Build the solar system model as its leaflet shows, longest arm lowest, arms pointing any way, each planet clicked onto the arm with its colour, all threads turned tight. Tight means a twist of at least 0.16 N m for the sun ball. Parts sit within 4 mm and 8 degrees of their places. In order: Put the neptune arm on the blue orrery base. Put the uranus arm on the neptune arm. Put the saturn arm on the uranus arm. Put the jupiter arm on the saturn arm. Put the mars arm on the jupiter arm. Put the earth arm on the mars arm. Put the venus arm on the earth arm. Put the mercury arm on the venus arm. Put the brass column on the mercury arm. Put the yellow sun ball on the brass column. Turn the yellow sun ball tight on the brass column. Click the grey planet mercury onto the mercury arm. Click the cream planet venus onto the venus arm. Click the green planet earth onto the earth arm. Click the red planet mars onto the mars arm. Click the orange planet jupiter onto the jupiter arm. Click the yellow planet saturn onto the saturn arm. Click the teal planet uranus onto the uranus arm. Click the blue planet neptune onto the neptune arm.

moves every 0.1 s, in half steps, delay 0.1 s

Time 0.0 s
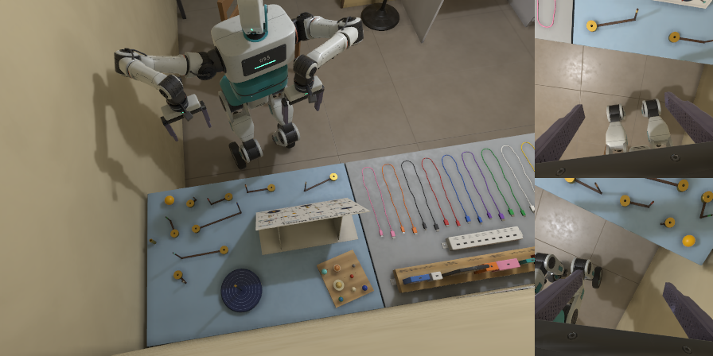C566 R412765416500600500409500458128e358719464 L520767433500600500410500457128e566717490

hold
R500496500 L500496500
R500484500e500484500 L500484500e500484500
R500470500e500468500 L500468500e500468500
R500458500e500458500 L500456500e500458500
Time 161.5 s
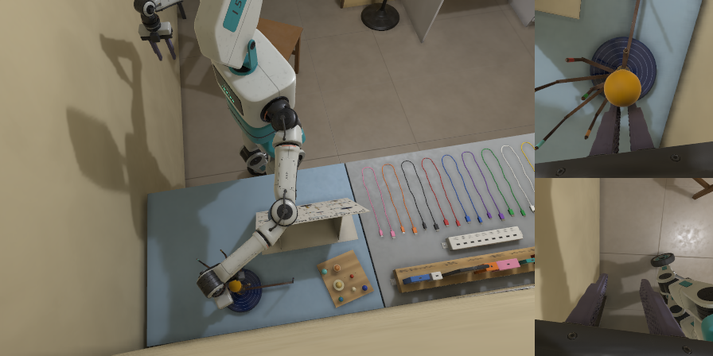C566 R371773522500600500600500505052e419726576 L447807271500600500547499412013e502741323

L500490500
hold
hold
hold
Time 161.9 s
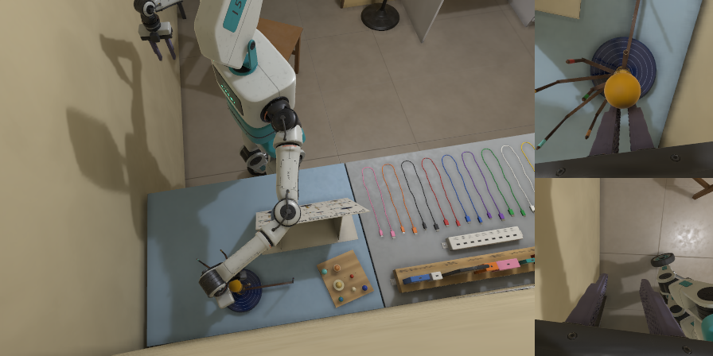C566 R371773522500600500600500505052e419726576 L448806271500600500547500412013e502741322

L497496499
L496502500500500500510
hold
hold
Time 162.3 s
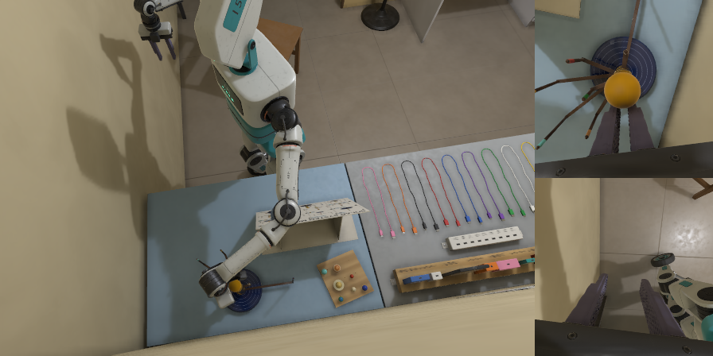C566 R371773522500600500600500505052e419726576 L447807271500600500547500412013e501741323

L499500498
hold
hold
L501496502
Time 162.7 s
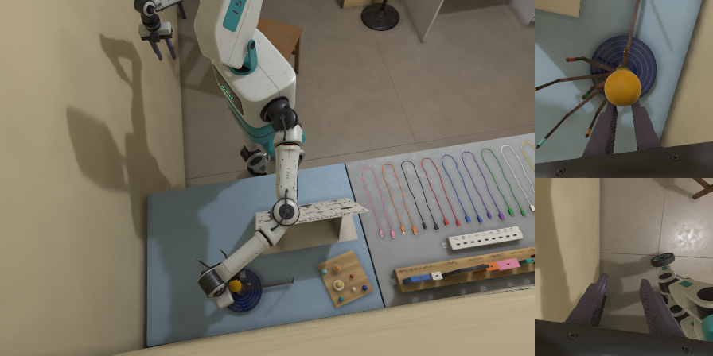C566 R371774522500600500600500505052e419726576 L447806270500600500547500412023e501741323

L501468502498496501500
L500434500498490504503
L503406498497472507500
L511400498494454509500
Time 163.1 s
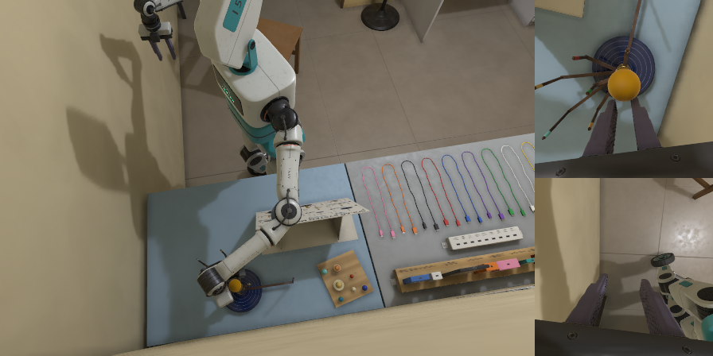C566 R371773522500600500600500505052e419726576 L447796270498600499553500415023e504737322

L546442497490444511500
L582492498489442509500
L603528498489442509500
L610542501489444509500
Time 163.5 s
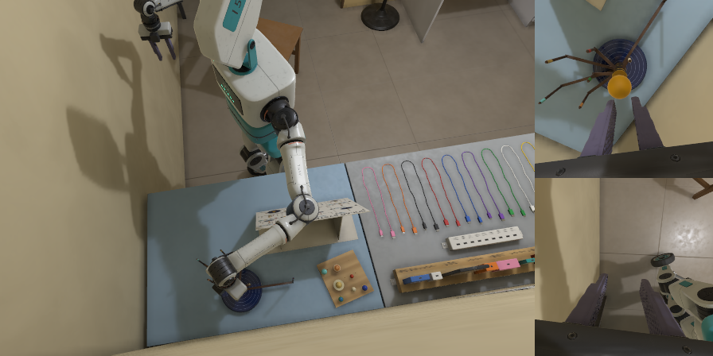C566 R371773522500600500600500505052e419726576 L460787270493599488583499444026e526734325

L613546502488446508500
L614546501488446503500
L616546500488446503500
L616546500487446501500
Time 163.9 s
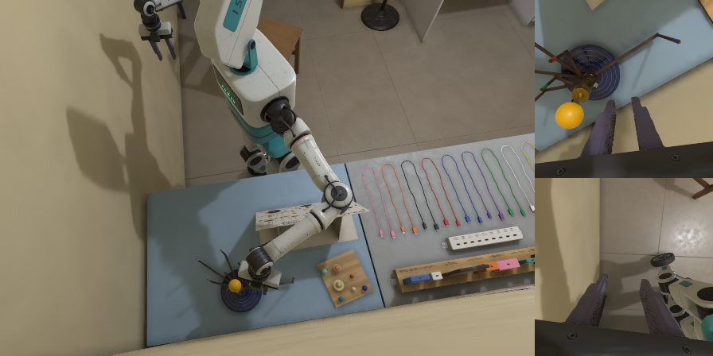C566 R371773522500600500600500505052e419726576 L485797270496597476599500483026e548727335

L617546501486444500500
L617546501487444499500e539474535
L617544501488446496500e531482530
L620544502487446494500
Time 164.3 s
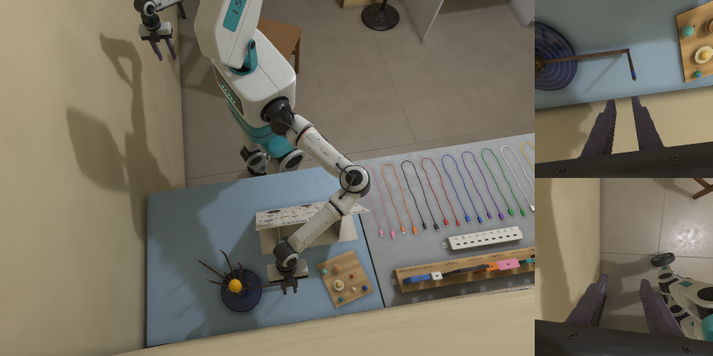C566 R371773522500600500600500505052e419726576 L511808270509594466597500526026e557720343

L621546503487446494500
L619544505487446491500
L620544506489444490500
L620546506489444490500
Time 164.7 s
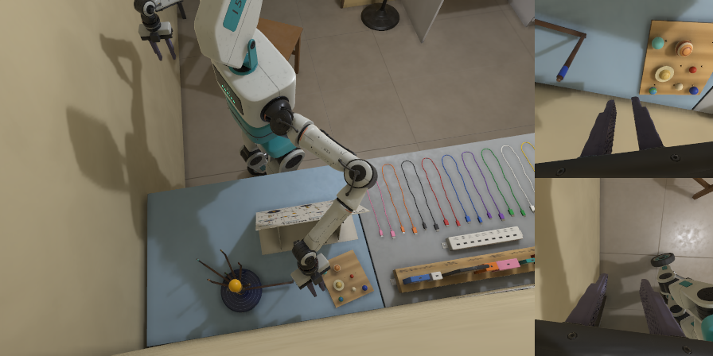C566 R371774522500600500600500505052e419726576 L538818271528589465578500563026e558718344

L620546509490446488500
L615542509492448488500
L598534509495454489500
L576528508496464490500
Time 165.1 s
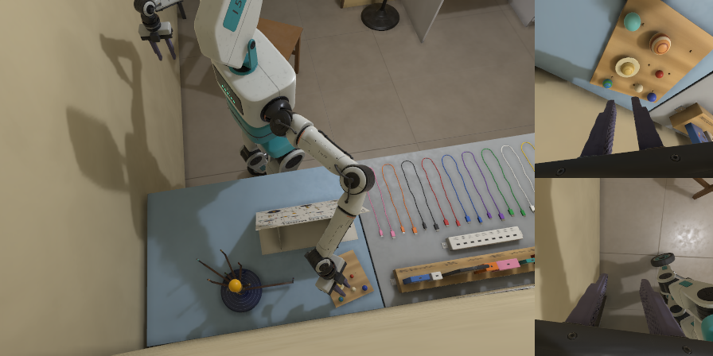C566 R371773522500600500600500505052e419726576 L564828272548584475546500589026e554722340

L541516505498480494500
hold
L500498500
hold
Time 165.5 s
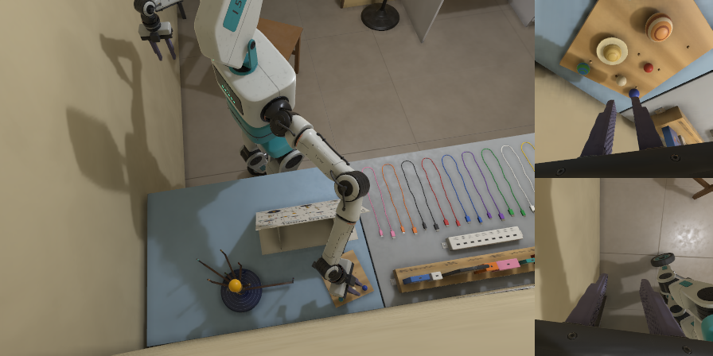C566 R371773522500600500600500505052e419726576 L572830273554582481534500594026e552724339

L499504498
L498530501
L497552502
L498552501
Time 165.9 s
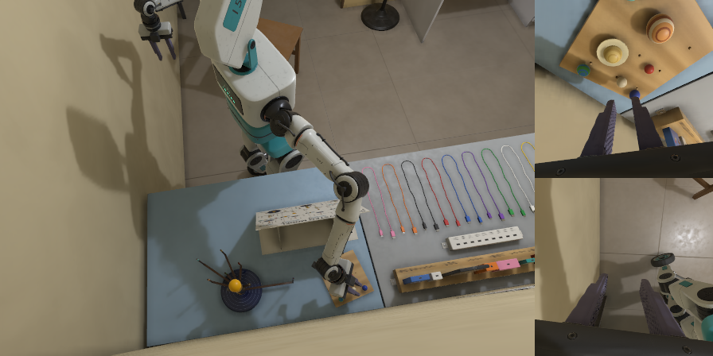C566 R371774522500600500600500505052e419726576 L572835273554582481534499594026e550727336

L500538500
L500518500
hold
L501500502
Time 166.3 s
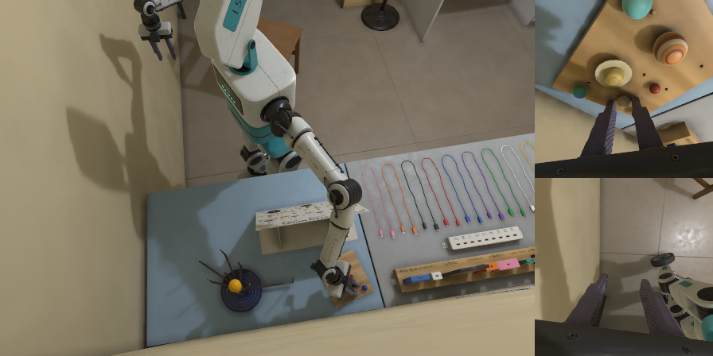C566 R371773522500600500600500505052e419726576 L571842273554582481534500594026e547730335

L501500502500500500474
hold
hold
hold
